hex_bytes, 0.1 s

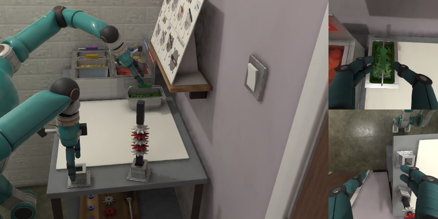R -225 641 751, 0 100 0, -19 0 98, 77, tips 0 -47 146, 12 46 147, -12 46 147. L -71 646 1340, 53 84 10, 18 0 -98, 41, tips 0 30 145, 12 -29 147, -12 -29 147. Base. Camera 1631, 3 51 86, 100 -5 0

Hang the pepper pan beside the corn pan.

80080080080080080064A8008008008008008008008008007F47FE869800800800D728007DA80080082C800800832800800800800
